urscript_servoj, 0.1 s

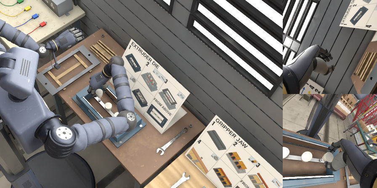R joints 63 10 -75 76 99 -97 -97, 421 36 964, 0 -1 -100, -95 31 0, 31, tips 15 20 124, 24 65 125, 7 66 125, -10 43 56, -22 42 51. L joints 61 78 -102 128 -47 -56 91, 517 319 1053, 79 21 -57, -60 43 -67, 20, tips 15 -29 124, 21 -64 125, 4 -64 125, -12 -65 121, -28 -66 109. Torso joints 799. Base. Camera -118 -780 2677, 36 34 -87, 76 -65 6
servoj([1.1005, 0.1731, -1.3163, 1.3307, 1.7256, -1.6991, -1.6854]) # right
rq_move(173) # right
set_thumb([0.015, 0.020, 0.124]) # right
set_index([0.024, 0.065, 0.125]) # right
set_middle([0.007, 0.066, 0.125]) # right
set_ring([-0.010, 0.043, 0.056]) # right
set_little([-0.022, 0.042, 0.051]) # right
servoj([1.0688, 1.3622, -1.7853, 2.2346, -0.8263, -0.9770, 1.5922]) # left
rq_move(201) # left
set_thumb([0.015, -0.029, 0.124]) # left
set_index([0.021, -0.064, 0.125]) # left
set_middle([0.004, -0.064, 0.125]) # left
set_ring([-0.012, -0.065, 0.121]) # left
set_little([-0.028, -0.066, 0.109]) # left
set_torso([0.799])
set_base([0.000, 0.000, 0.0000])

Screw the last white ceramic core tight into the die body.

servoj([1.0772, 0.1588, -1.3408, 1.2880, 1.7051, -1.6641, -1.7246]) # right
rq_move(212) # right
set_thumb([0.015, 0.035, 0.121]) # right
set_index([0.023, 0.059, 0.123]) # right
set_middle([0.006, 0.060, 0.122]) # right
set_ring([-0.011, 0.042, 0.056]) # right
servoj([1.0695, 1.3645, -1.7847, 2.2349, -0.8260, -0.9742, 1.5938]) # left
rq_move(202) # left
set_torso([0.798])
set_base([0.000, 0.000, -0.0004])
